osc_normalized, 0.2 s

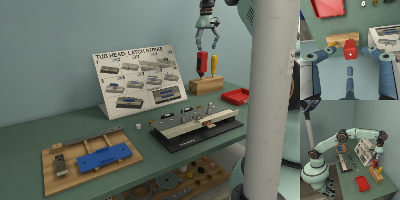R 591 -264 254, 1 0 -100, 60 80 0, 72, tips 0 -47 146, 37 21 146, -36 21 146. Base. Camera -227 493 422, 82 -43 -39, -48 -88 -4

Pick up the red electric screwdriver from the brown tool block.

[0.006, 0.001, -0.076, 0.000, 0.001, -0.056, -0.06, 0.000, -0.019, 0.001, 0.041, 0.023, 0.011, -0.035, 0.022, 0.008, 0.000, 0.000, 0.000]
